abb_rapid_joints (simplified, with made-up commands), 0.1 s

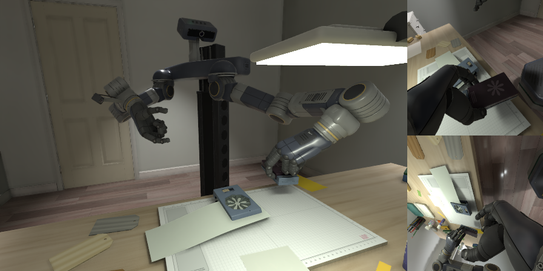R joints -10 75 -58 56 95 -66 134, 487 285 935, -17 99 1, 0 1 -100, 48, tips 15 4 125, 15 89 125, 6 44 75, -10 40 66, -22 39 60. L joints 78 77 -56 30 94 -115 -78, 337 580 814, -25 -30 -92, -73 68 -2, 49, tips 15 -15 124, 24 -79 125, 7 -79 125, -10 -43 56, -22 -42 51. Torso joints 424. Camera 861 749 1024, -75 -63 -20, -64 77 -3
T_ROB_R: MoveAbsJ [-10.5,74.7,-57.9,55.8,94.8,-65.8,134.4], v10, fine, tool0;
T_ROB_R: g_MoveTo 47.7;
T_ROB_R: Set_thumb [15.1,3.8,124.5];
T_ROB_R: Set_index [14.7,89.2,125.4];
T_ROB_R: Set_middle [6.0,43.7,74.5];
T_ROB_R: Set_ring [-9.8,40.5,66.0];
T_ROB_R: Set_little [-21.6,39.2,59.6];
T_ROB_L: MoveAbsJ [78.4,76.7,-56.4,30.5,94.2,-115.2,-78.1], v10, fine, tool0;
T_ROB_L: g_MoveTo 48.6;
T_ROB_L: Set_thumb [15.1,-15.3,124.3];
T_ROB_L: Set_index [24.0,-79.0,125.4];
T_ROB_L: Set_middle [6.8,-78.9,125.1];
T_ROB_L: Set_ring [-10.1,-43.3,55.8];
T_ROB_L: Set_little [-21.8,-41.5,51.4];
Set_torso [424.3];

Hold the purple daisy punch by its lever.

T_ROB_R: MoveAbsJ [-10.4,74.7,-57.9,55.8,94.8,-65.8,134.4], v10, fine, tool0;
T_ROB_R: g_MoveTo 47.6;
T_ROB_R: Set_thumb [14.9,4.5,124.4];
T_ROB_R: Set_index [14.7,89.4,125.3];
T_ROB_R: Set_middle [6.0,43.8,74.2];
T_ROB_R: Set_ring [-9.9,40.8,66.1];
T_ROB_R: Set_little [-21.3,38.4,59.6];
T_ROB_L: MoveAbsJ [80.1,74.7,-53.7,35.7,96.2,-114.5,-65.5], v300, fine, tool0;
T_ROB_L: g_MoveTo 33.9;
T_ROB_L: Set_thumb [19.3,-59.6,109.2];
T_ROB_L: Set_index [21.8,-56.1,120.6];
T_ROB_L: Set_middle [5.5,-55.6,118.0];
T_ROB_L: Set_ring [-10.2,-43.6,55.6];
T_ROB_L: Set_little [-21.1,-40.7,52.1];
